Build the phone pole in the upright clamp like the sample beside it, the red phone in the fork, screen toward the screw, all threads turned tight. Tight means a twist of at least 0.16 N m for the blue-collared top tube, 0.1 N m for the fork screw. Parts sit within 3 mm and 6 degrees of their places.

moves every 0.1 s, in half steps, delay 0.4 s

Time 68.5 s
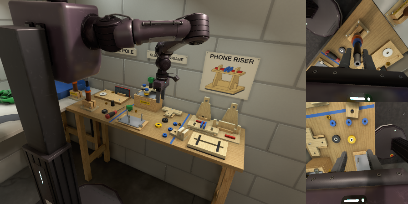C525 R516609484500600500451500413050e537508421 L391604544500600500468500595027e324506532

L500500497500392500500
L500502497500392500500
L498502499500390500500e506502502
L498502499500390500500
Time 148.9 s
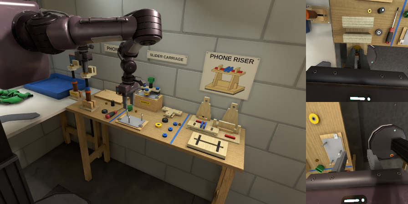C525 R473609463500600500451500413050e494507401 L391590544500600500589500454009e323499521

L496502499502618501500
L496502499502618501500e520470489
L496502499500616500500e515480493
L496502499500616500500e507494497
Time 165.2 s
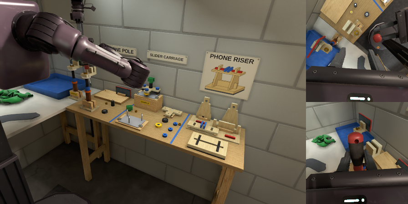C525 R397561526450528582585498552032e482553413 L391532543500600500518500402055e327460498

R481488572e417546559
R481498582502506501500e448512564
R487502567
R492504539
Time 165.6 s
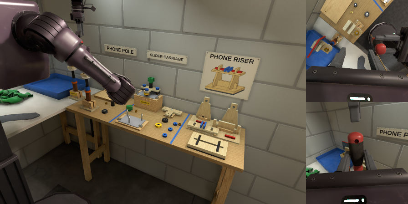C525 R393549532479508598598500521032e465572417 L391533544500600500518500402055e328460499

R496502512
hold
hold
hold
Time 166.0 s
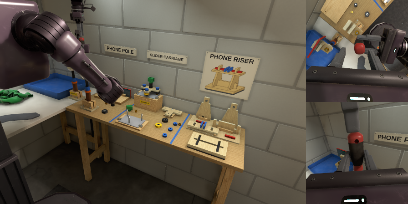C525 R390549547482507598598500518032e456573428 L391533544500600500518500402055e328460499

hold
hold
R500504500
hold
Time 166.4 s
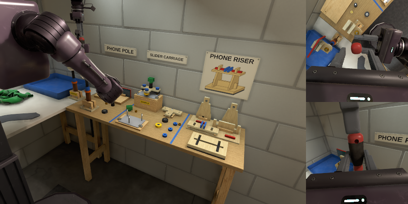C525 R390548546482507598598500518032e456573428 L391532544501600500518500402055e327460499

hold
L498504496
L500522497
L501542498
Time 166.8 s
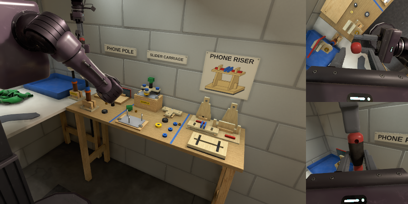C525 R390549547482507598598500518032e456573428 L391533544500600500518500402055e327460499

L500548500499500502500
L500542500499500502460
L500526497500500500460
L499512494500500500460
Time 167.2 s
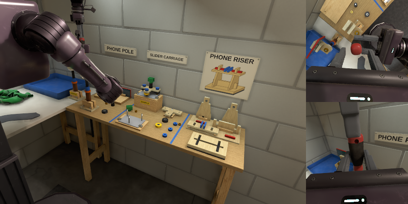C525 R390549547482507598598500518032e456573428 L391536544501600500518500402055e327461499

hold
L499500494503500500460
L501500496500500500471
L500502497500500500500
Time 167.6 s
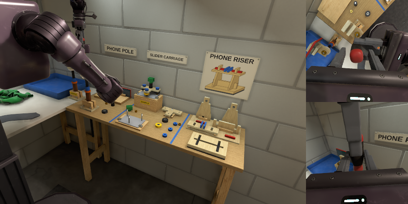C525 R390549547482507598598500518032e456573428 L391543545500600499518499402050e327465503

hold
hold
hold
hold
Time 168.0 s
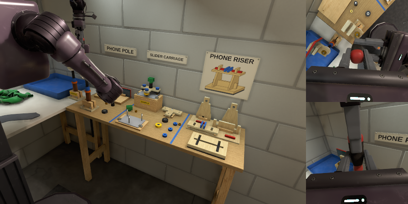C525 R390549547482507598598500518032e456573428 L391543544500600500518500402028e326465503

hold
hold
hold
hold
R500502497500500500521
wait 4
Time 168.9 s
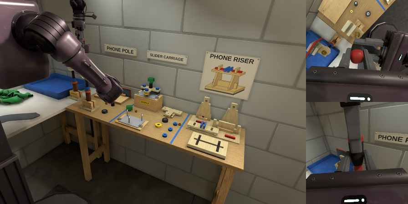C525 R390549547482507598598500518032e456573428 L391543544500600500518500402028e326465503

hold
R500500497
hold
R500500486
R505502465
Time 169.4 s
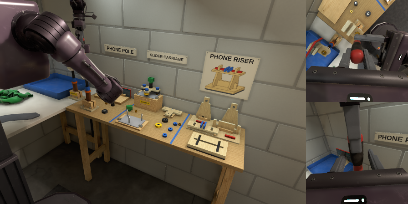C525 R390549547482507598598500518053e456573428 L391543544500600500518500402028e326465503

R509520452490500498500
R508544450470500494500
R507564456457500492500
R502580465448500490500 L500500497
R501578474448500490500e415550496
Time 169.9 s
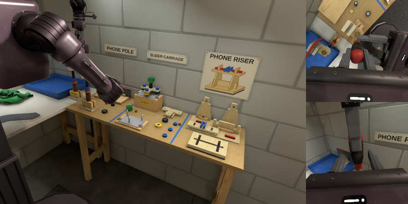C525 R391550542482508598598500518053e458574424 L391543545500600500518500402028e326465503

R503566478455500491500e382556498
R501546484469500493500e402538500
R500520490e448514505
R499506494
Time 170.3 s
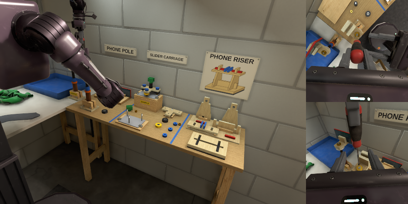C525 R392562534483536592598500518053e457576421 L391543544500600500518500402028e326465503

hold
hold
hold
hold
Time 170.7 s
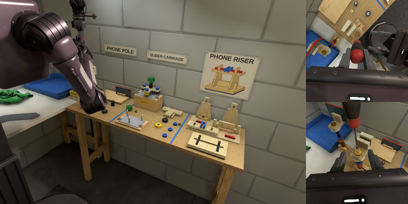C525 R393571531485557581598500518053e440584420 L390543544500600500518500402028e326465503

R495500497
hold
R498500496
hold
